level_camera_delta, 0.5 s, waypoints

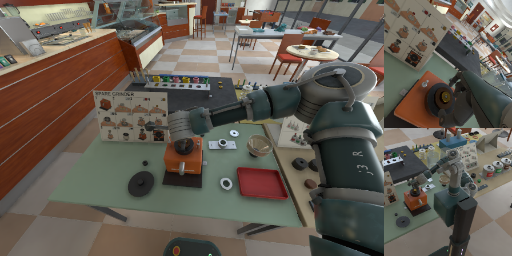R -36 448 353, 0 100 -1, 9 1 100, 41, tips 15 8 117, 15 85 118, 6 43 74, -10 40 66, -21 39 60. Base. Head 6 46. Camera 635, 0 72 69, 100 0 0

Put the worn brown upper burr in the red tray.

R500511500t500500500i500500500m501500500r500500501l500500500
